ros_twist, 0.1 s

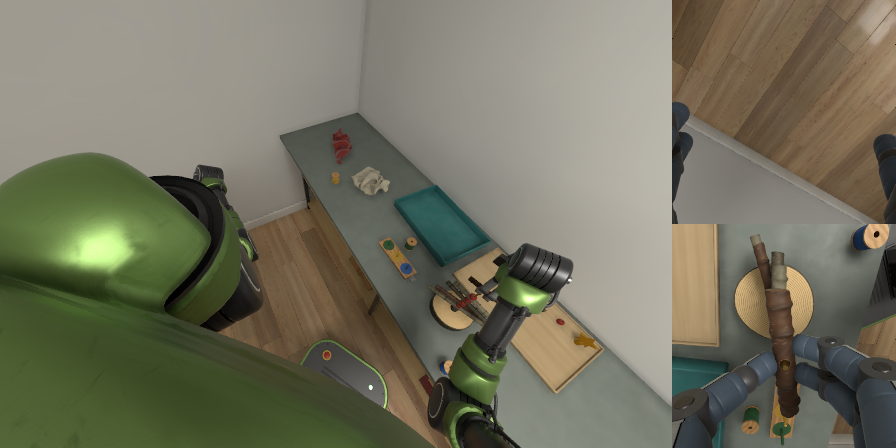R 495 -213 248, -7 2 -100, -94 32 8, 9, tips 0 -13 145, 12 13 146, -12 13 147. L 283 730 93, 0 0 -100, -100 0 0, 126, tips 0 75 145, 12 -74 147, -12 -74 147. Base. Camera 94 40 876, 48 30 -83, 53 -85 0

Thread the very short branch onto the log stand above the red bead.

right_twist: {linear: {x: 0.004, y: 0.000, z: -0.103}, angular: {x: 0.00, y: 0.00, z: 0.00}}
right_gripper: {position: 0.000}
right_thumb: {thumb_x: 0.000, thumb_y: 0.000, thumb_z: 0.000}
right_index: {index_x: 0.000, index_y: 0.000, index_z: 0.000}
right_middle: {middle_x: 0.000, middle_y: 0.000, middle_z: 0.000}
left_twist: {linear: {x: 0.000, y: 0.000, z: 0.000}, angular: {x: 0.00, y: 0.00, z: 0.00}}
left_gripper: {position: 0.126}
left_thumb: {thumb_x: 0.000, thumb_y: 0.000, thumb_z: 0.000}
left_index: {index_x: 0.000, index_y: 0.000, index_z: 0.000}
left_middle: {middle_x: 0.000, middle_y: 0.000, middle_z: 0.000}
cmd_vel: {linear: {x: 0.000, y: 0.000}, angular: {z: 0.00}}
